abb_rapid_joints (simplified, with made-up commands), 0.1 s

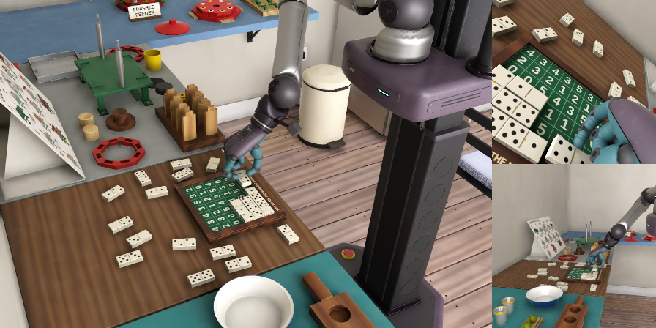R joints 80 94 47 125 13 -45 -95, 404 -82 33, 0 1 -100, 100 0 0, 11, tips 18 29 107, 18 64 108, 6 45 63, -10 42 56, -22 42 51. Torso joints 811. Base. Camera 910 896 869, -38 -72 -58, -89 45 3
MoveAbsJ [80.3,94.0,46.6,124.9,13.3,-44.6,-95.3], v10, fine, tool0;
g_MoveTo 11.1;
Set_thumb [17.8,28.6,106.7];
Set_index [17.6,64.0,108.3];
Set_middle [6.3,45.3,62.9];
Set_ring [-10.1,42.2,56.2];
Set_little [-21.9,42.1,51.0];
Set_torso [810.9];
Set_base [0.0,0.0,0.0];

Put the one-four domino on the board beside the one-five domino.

MoveAbsJ [80.0,93.8,45.9,124.5,13.0,-44.0,-95.8], v30, fine, tool0;
g_MoveTo 0.0;
Set_thumb [17.7,33.9,104.4];
Set_index [19.0,56.8,105.5];
Set_middle [6.3,44.6,62.5];
Set_ring [-10.6,41.7,56.7];
Set_little [-21.6,42.2,51.1];
Set_base [-0.1,0.0,0.0];
